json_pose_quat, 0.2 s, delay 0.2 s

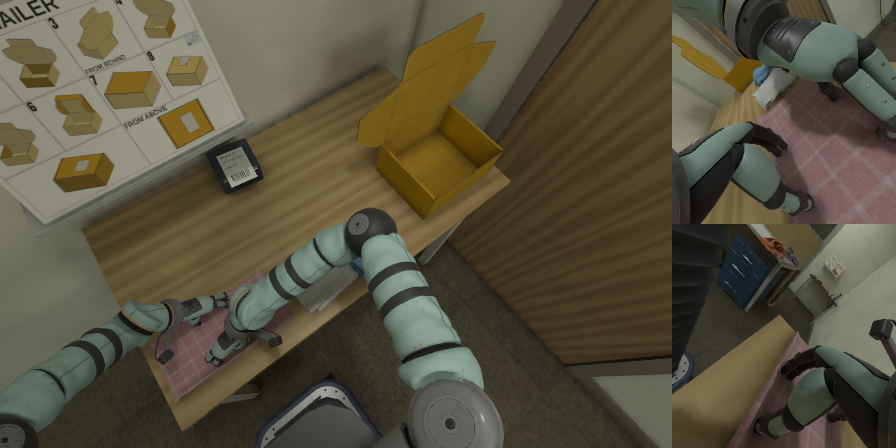R 387 -5 14, -1 1 -100, 3 100 1, 61, tips 13 2 105, 18 76 106, 3 77 106. L 494 -7 15, -1 -1 -100, -1 100 -1, 61, tips 12 -2 104, 18 -76 105, 3 -76 105. Base. Camera 196 -133 897, 32 -28 -91, -60 -80 3
{"right": {"position": [0.387, -0.005, 0.014], "rotation": [0.004, -0.013, -1.000, -0.007], "gripper": 0.061, "thumb": [0.013, 0.002, 0.105], "index": [0.018, 0.076, 0.106], "middle": [0.003, 0.077, 0.106]}, "left": {"position": [0.494, -0.007, 0.015], "rotation": [0.003, 0.005, -1.000, 0.007], "gripper": 0.061, "thumb": [0.012, -0.002, 0.104], "index": [0.018, -0.076, 0.105], "middle": [0.003, -0.076, 0.105]}, "base": [0.000, 0.000, 0.000]}

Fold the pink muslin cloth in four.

{"right": {"position": [0.387, -0.006, 0.010], "index": [0.018, 0.077, 0.105], "middle": [0.003, 0.076, 0.106]}, "left": {"position": [0.493, -0.007, 0.014], "index": [0.018, -0.077, 0.105], "middle": [0.004, -0.077, 0.105]}}
